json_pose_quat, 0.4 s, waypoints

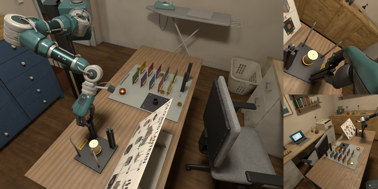R 120 -671 155, 1 -1 -100, -59 -80 0, 16, tips 14 30 125, 25 61 126, 6 62 125, -9 35 65, -20 40 54. Base. Camera 286 -1146 769, 11 71 -70, 99 -13 2
{"arm": {"position": [0.120, -0.671, 0.155], "rotation": [0.004, 0.950, -0.313, 0.006], "gripper": 0.016, "thumb": [0.014, 0.030, 0.125], "index": [0.025, 0.061, 0.126], "middle": [0.006, 0.062, 0.125], "ring": [-0.009, 0.035, 0.065], "little": [-0.020, 0.040, 0.054]}, "base": [0.000, 0.000, 0.000]}

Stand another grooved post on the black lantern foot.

{"arm": {"position": [0.121, -0.671, 0.155], "gripper": 0.018, "thumb": [0.014, 0.028, 0.125], "index": [0.025, 0.061, 0.127], "middle": [0.006, 0.064, 0.125], "little": [-0.020, 0.040, 0.055]}}
